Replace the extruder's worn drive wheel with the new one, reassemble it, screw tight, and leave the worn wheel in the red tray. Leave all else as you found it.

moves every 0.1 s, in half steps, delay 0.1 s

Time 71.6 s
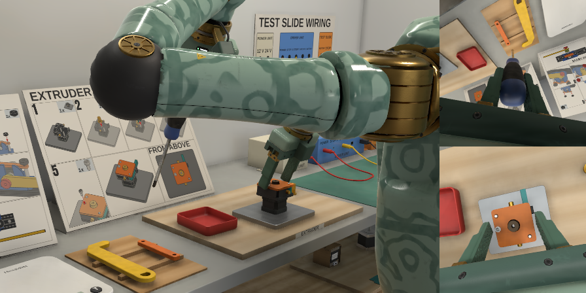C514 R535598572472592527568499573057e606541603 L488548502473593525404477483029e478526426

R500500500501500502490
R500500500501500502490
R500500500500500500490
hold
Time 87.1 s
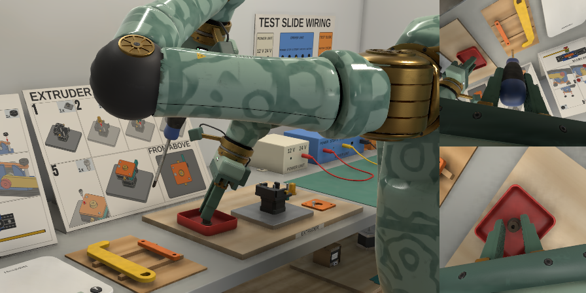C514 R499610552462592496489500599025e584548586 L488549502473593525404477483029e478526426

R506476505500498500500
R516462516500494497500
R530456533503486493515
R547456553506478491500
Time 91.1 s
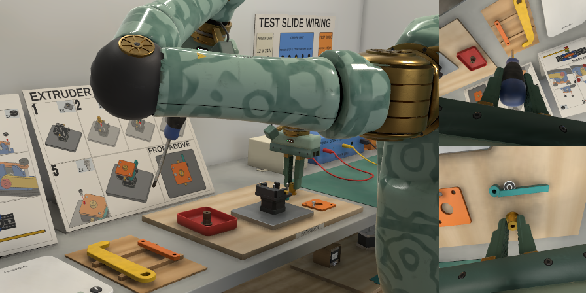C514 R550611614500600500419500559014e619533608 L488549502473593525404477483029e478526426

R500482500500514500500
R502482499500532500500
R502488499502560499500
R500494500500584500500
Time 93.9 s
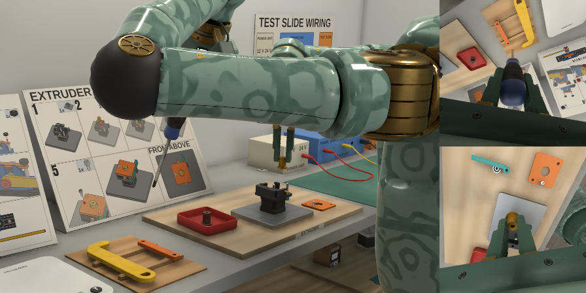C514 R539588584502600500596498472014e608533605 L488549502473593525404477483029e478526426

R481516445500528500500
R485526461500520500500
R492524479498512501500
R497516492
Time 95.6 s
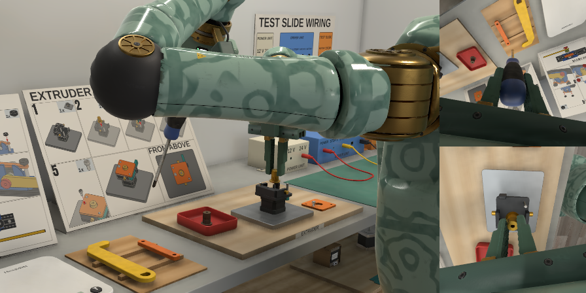C514 R535592572502600500587498451014e600538601 L488549502473593525404477483029e478526426

R500508500
R500510500
R502510499
R502514499
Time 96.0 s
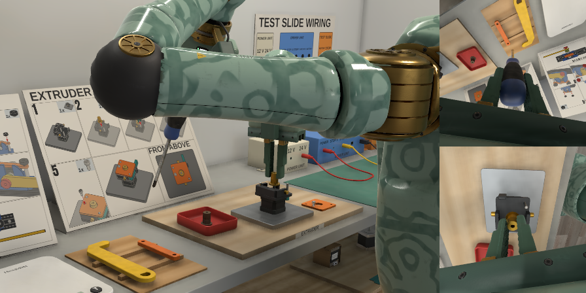C514 R535594572502600499587498451014e600540601 L488549502473593525404477483029e478526426

R502516499
R502516499
R502512499
hold
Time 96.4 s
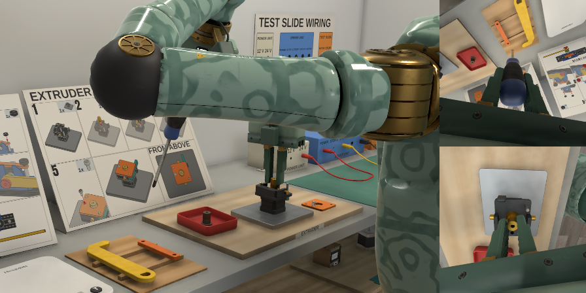C514 R535597571502600499587498451014e600542600 L488549502473593525404477483029e478526426

hold
R502500499
hold
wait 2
R502500499500500500510
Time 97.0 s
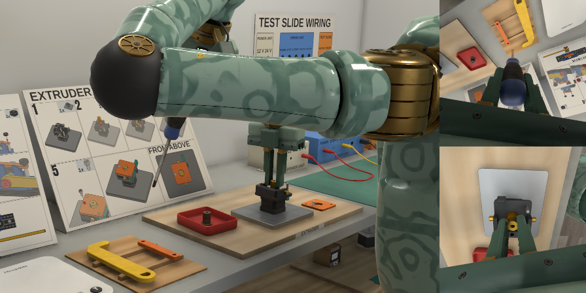C514 R535598571502600499587498451014e600542600 L488549502473593525404477483029e478526426

hold
hold
hold
R500494500
R500488500
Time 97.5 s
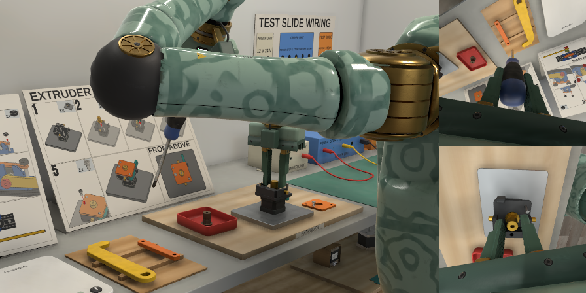C514 R535598571502600499587498451024e601542600 L488549502473593525404477483029e478526426

R502478503501496502500
R503470508503492500500
R503472518506486501512
R501484529507478500500
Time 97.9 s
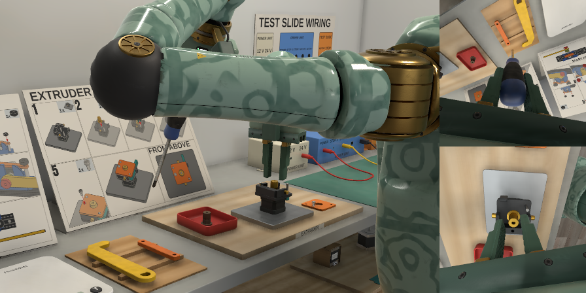C514 R535594573501600500589499455024e601540601 L488548502473593525404477483029e478526426

R502492538510470500500
R503496542511466502500
R503498542512466504500
R503498542513466501500
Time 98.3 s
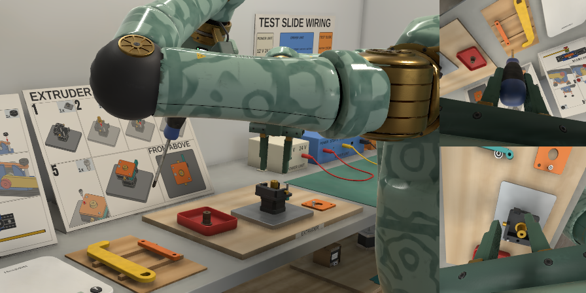C514 R535592581499600507597503475036e603535602 L488549502473593525404477483029e478526426

R503498542513466501500
R503498542511466502500
R503502539511466502500
R501504540514466502500
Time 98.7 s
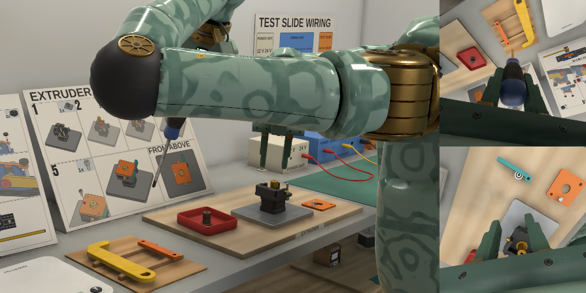C514 R535593589495599515600505500036e606533604 L488549502473593525404477483029e478526426

R500508539514464502500
R501514536511466502500
R501518536511466502500
R500520534511466502500
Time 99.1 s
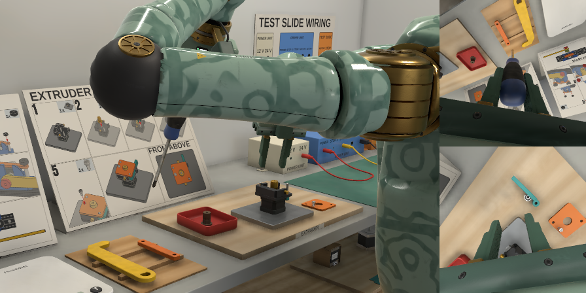C514 R535595597489597521597505525036e610532606 L488549502473593525404477483029e478526426

R500518534514466502500
R501520533514466502500
R501518533511466502500
R501520533511466502500
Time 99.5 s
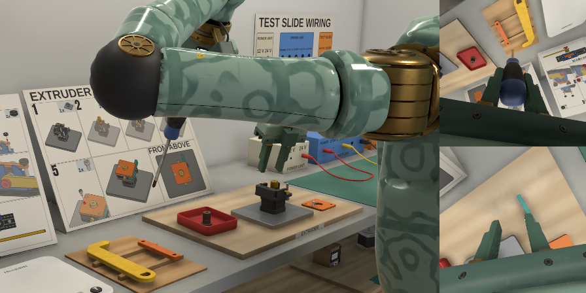C514 R535599605482595526587503549036e614534607 L488549502473593525404477483029e478526426

R501520533511466502500
R500518532511468502500
R499512527509472503500
R499510520507480503500
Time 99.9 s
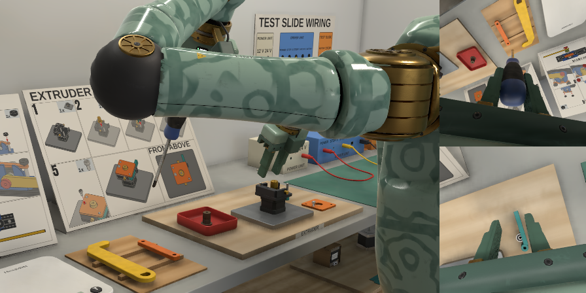C514 R535603611474592528573500568036e618536608 L488549502473593525404477483029e478526426

R500506510506490501500
R501502504503496500500
hold
R502498499
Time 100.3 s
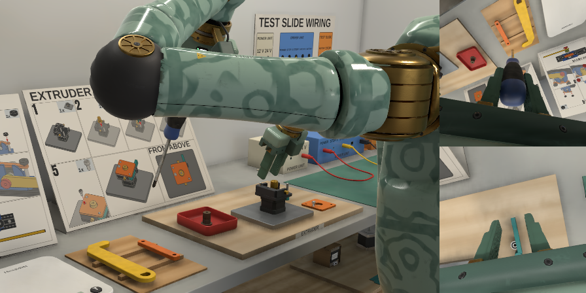C514 R535605614471591529568498574036e620537608 L488549502473593525404477483029e478526426

hold
R502504499500502500480
R500512500
R499520498498500501500
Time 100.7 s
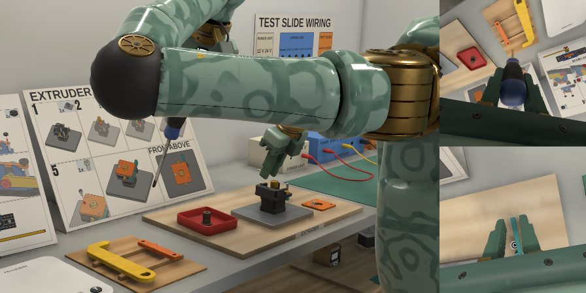C514 R535605614471591529568498573016e620537608 L488549502473593525404477483029e478526426

R499526498498500501500
R500526497
R502524499
R502518499
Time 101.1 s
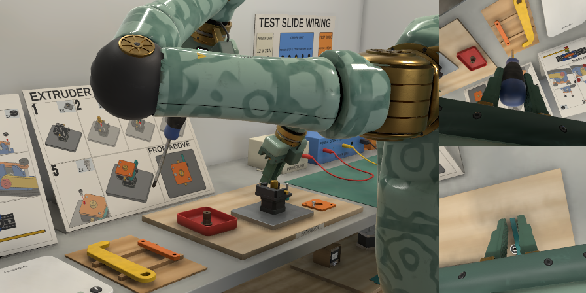C514 R534610613471591528568499573016e620540608 L488549502473593525404477483029e478526426

R502514499
R500508500
hold
hold
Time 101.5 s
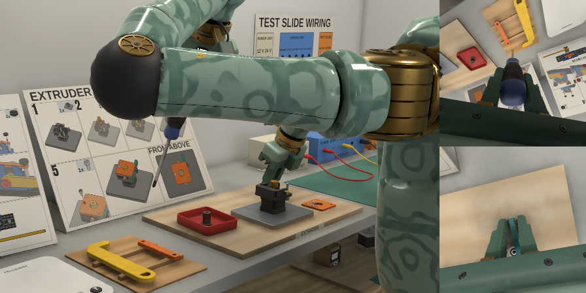C514 R535613613471591528568499573016e619542608 L488549502473593525404477483029e478526426

R500498497500500500484
hold
hold
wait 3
R500490497
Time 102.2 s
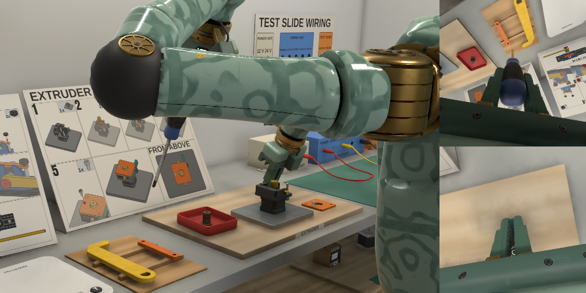C514 R535613613471591528568499573007e619542608 L488549502473593525404477483029e478526426

R500476493
R498452477
R497434458
R494424439499502498500
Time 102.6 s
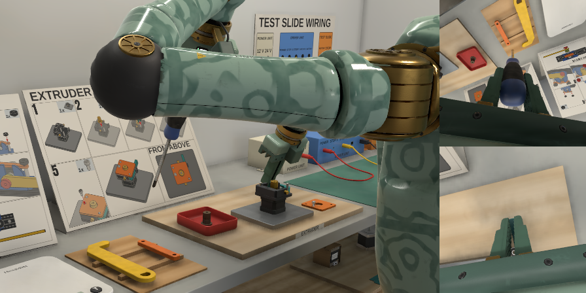C514 R534607610471591528568499573007e619539608 L488549502473593525404477483029e478526426

R492424425
R490438412499502498500
R489456408499502498500
R490482419499502498500
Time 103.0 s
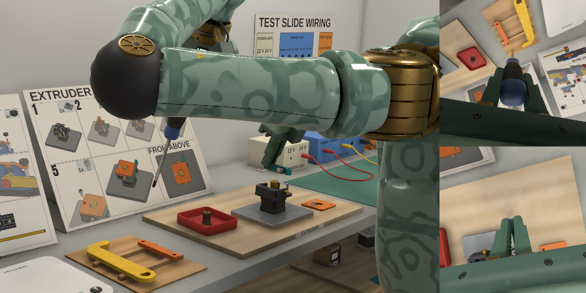C514 R533593594471592528569499572007e615531607 L488549502473593525404477483029e478526426

R491500438
R498512465
R500514486
hold
